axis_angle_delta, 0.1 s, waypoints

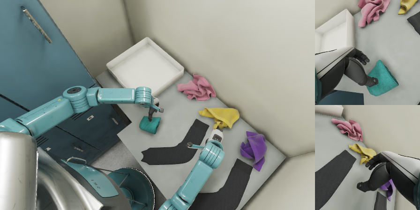R 541 -298 903, 0 0 -100, 100 0 0, 60, tips 15 9 124, 21 84 125, 4 84 125. L 512 20 871, -40 -13 -91, -87 -27 42, 60, tips 15 -9 125, 21 -84 126, 4 -84 126. Base. Camera 266 -257 1744, 31 30 -90, 57 -82 -7

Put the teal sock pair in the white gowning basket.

right position: 0.0 -0.1 -0.1; gripper: 5.9; thumb: 0.0 0.0 0.0; index: 0.0 0.0 0.0; middle: 0.0 0.1 0.0
left position: 0.0 0.0 0.9; rotation: 0.26 -0.96 -0.11 0.4; gripper: 6.2; thumb: 0.0 -0.1 0.0; index: 0.0 0.0 0.0; middle: 0.0 0.0 0.0
